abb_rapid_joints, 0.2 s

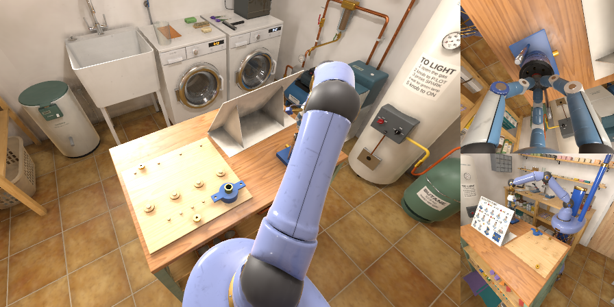R joints 54 47 7 67 -5 66 3, 431 -451 150, 1 0 -100, 63 -78 1, 12, tips 0 -13 145, 14 6 146, -12 8 145. Torso joints 592. Base. Head -29 49. Camera 7 114 754, 58 -32 -75, -48 -88 0
MoveAbsJ [54.4,47.0,6.8,66.5,-4.9,66.1,3.1], vmax, fine, tool0;
g_MoveTo 12.3;
Set_thumb [0.0,-13.0,145.2];
Set_index [13.7,6.2,146.0];
Set_middle [-11.7,8.2,145.3];
Set_torso [592.1];
Set_base [0.0,0.0,0.0];
Set_head [-28.6,48.7];

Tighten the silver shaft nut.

MoveAbsJ [50.7,47.6,0.1,66.4,0.4,65.8,29.1], vmax, fine, tool0;
g_MoveTo 0.0;
Set_thumb [0.0,-8.0,143.2];
Set_index [4.7,2.2,142.0];
Set_middle [-4.7,2.2,142.3];
Set_base [0.1,0.0,0.0];
